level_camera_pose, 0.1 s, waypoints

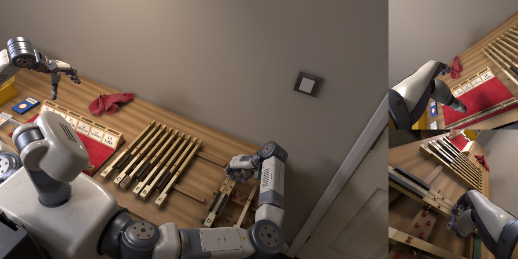R 224 975 724, -3 100 -4, -89 0 47, 2, tips 17 34 106, 18 58 108, 6 44 69, -10 41 61, -21 40 56. L -432 701 906, 0 100 0, -46 0 -89, 96, tips 15 12 123, 21 -106 124, 4 -106 125, -13 -107 122, -28 -104 102. Base. Camera 1031, 4 70 72, 100 -6 0
R556744431497600496411500547002t500500500i500500500m500500500r500500500l500500500 L392675477500600500454500411096t500500500i500500500m500500500r500500500l500500500 B500500500

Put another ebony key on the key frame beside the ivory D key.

R556744431497600496411500547005t500498500i499504500m500500502r500500502l500500502
